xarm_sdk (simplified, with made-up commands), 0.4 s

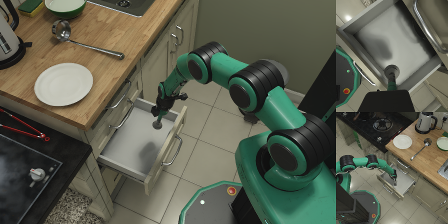R 219 -486 621, 13 -13 -98, 19 -97 15, 40. Camera 446 185 1715, -22 -54 -81, -94 35 2
arm.set_servo_cartesian([219.3, -485.5, 620.6, 171.2, -5.6, 12.0])
arm.set_gripper_position(850)

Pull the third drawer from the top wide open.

arm.set_servo_cartesian([217.9, -483.6, 554.6, 171.2, -5.6, 12.0])
